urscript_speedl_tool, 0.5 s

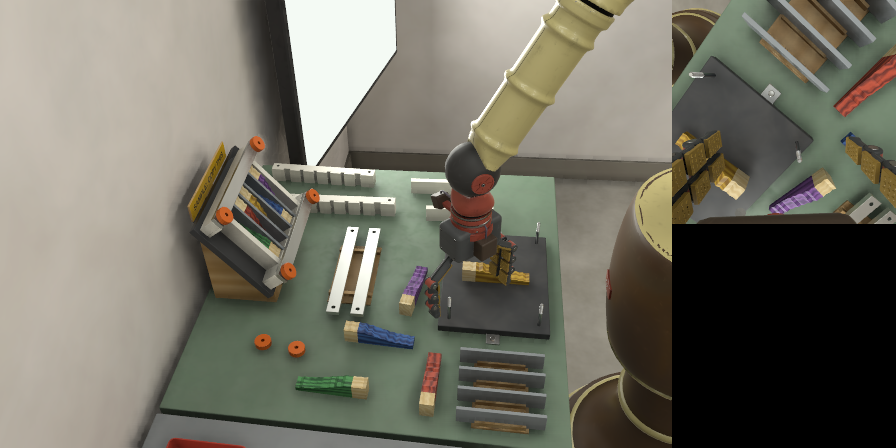R 150 938 879, 1 100 1, -84 1 -54, 132. Base. Camera 1022, -6 65 76, 100 8 0

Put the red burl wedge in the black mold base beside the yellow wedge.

speedl(in_tool([0.097, 0.217, 0.016, -0.01, -0.01, -1.30]), a=5)
rq_move(0)
set_base([0.000, 0.000, 0.000])
